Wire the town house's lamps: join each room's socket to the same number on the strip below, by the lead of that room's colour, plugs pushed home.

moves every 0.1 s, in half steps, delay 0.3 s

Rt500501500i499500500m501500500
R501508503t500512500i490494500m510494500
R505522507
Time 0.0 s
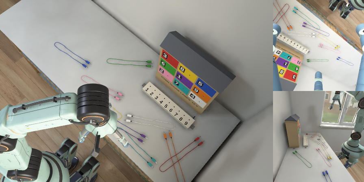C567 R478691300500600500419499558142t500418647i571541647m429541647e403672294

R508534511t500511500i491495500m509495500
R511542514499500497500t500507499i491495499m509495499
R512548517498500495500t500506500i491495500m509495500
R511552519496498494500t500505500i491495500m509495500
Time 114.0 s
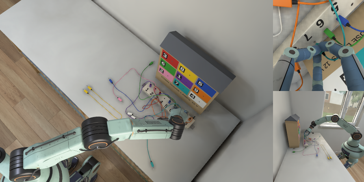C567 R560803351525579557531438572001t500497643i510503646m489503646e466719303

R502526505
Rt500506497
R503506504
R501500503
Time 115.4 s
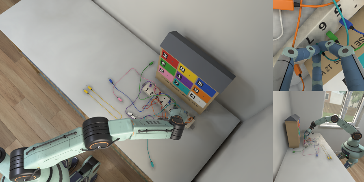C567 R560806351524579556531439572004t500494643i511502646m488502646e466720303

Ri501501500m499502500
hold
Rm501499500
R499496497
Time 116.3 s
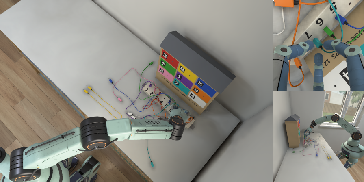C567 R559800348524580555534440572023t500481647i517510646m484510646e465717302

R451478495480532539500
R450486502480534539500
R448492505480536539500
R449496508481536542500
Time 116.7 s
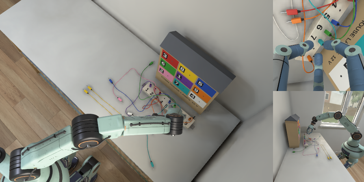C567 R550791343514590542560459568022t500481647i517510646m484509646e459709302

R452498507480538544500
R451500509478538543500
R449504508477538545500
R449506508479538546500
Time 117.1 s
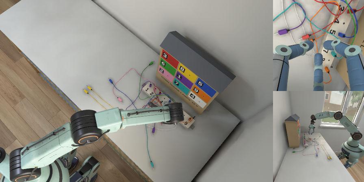C567 R538789344495596527585490552022t500481647i517510646m484509646e458709306

R447508507479540546500
R443510507479540546500
R442516509480538544500
R440530508480538544500
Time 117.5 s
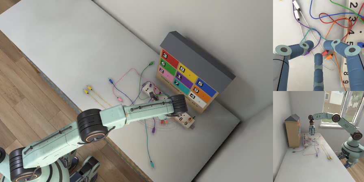C567 R526790345469594516593526524022t500481647i517510646m484509646e462717309

R443544507481536542500
R459552506486524529500
R475554505493512514500
R487534503
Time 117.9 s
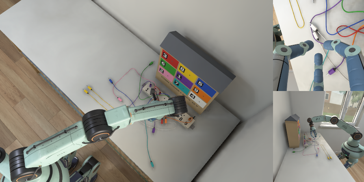C567 R513794347445582515582557491022t500481647i517510646m484509646e466724311

hold
R500500500500500500500
hold
R499504502
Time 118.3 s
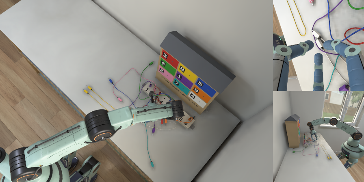C567 R507803348438577516574564481022t500481647i517510646m484509646e467728312

R491520509
R483538516
R482542513
R487538507
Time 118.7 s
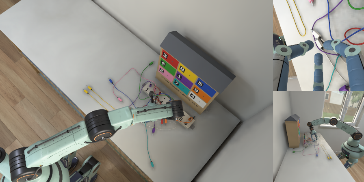C567 R507804348438577516574564481022t500481647i517510646m484509646e467728312

R495526502
R498518499
R490510493
R479506487m498502501
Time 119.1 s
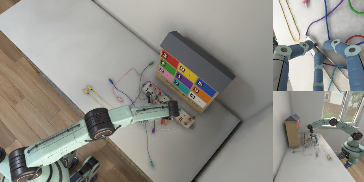C567 R504812350438577516574564481021t500481647i517510646m485508646e467730314

R475504492i499503502m497503502
R473506500i499504502
R471506508i499504502m496504502
R472506511
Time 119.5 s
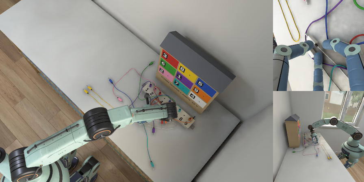C567 R502813349438577516574564481020t500481647i517507645m486507645e466728314

R480506508i502504503
Ri503504503m496504503
Ri504504503m496504503
Ri505505503m496505503
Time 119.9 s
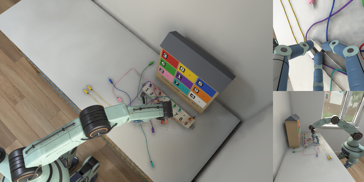C567 R497813350438577516575564481019t500481647i513508645m485508646e463723315

Ri506505503
Ri507505503m495505503
hold
Ri508505503m495505503
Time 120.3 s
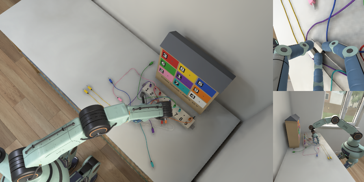C567 R497813350438577516575564481019t500481647i513509646m485508646e463722315

Ri509505503
Rm494506503
Ri510505503
Rm493506503
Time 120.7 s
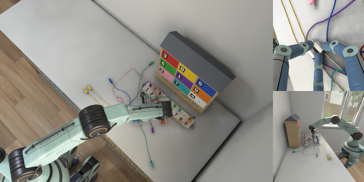C567 R497813350438577516575564481019t500481647i513509646m485509646e463722315

Ri511505504
Rm492506503
Ri511506504
hold
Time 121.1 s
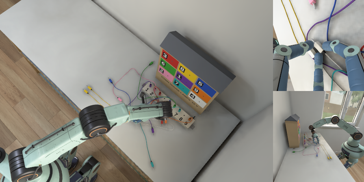C567 R496813350438577516575564481020t500481647i515509646m485509646e463722315

Rm491506504
Ri511507504m491507504
hold
Ri512507504
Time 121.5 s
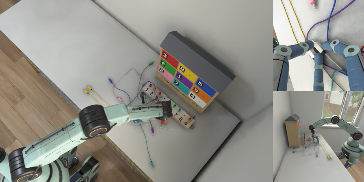C567 R496813350438577516575564481020t500481647i515509646m485509646e463723315

Rt500504500i505503504m496503504
R497512501t500505500i499500502m501499502
R496514500t500505500i497499501m502498501
R493514501t500505500i495499500m505498500
Rt500505500i495500501m505500501
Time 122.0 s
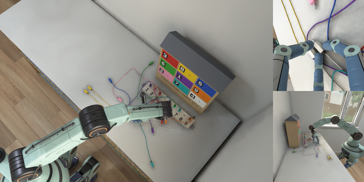C567 R496813350438577516574564481020t500481647i516509646m485509646e463722315

Rt500505500i495501501m504500501
Rt500502499i499503500m501503500
R495500502t500507497i491499496m509498496
R495486502t500514492i482494490m517493490
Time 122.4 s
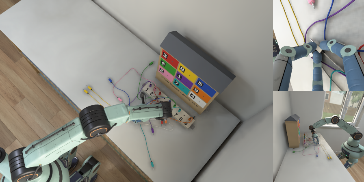C567 R496814350438577516575564481009t500488647i513503646m489503646e463723315

R496460500t500518490i476490486m523489485
R498434499
R500448500
R500476500t500510494
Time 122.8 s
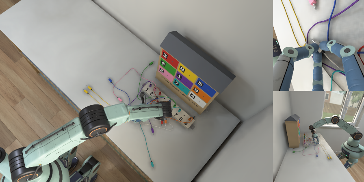C567 R496812350438577516574564481004t500494645i512504646m490504646e463722315

hold
Ri478490485
hold
hold
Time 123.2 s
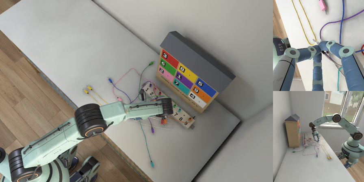C567 R496803350438577516574564481000t500498643i511503646m490503646e460717314

R504482500504500496500
R512450499511498488500
R524432501522494475500
R536434505532488463500
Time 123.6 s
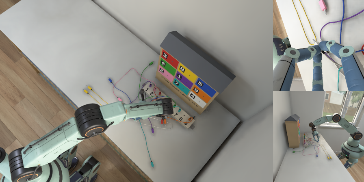C567 R496803350438577516574564481000t500497643i511503646m490503646e460717314

R545444509538484456500
R549456514536482455500
R552464517535478453500
R549472518532476451500
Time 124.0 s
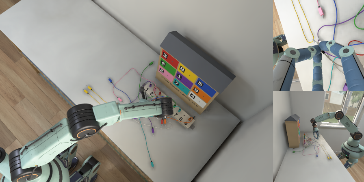C567 R501790351451583526585552494000t500497643i511503646m490503646e454706310

R550476521529476447500
R549478523524476447500
R549482523518476446500
R548488524515476445500
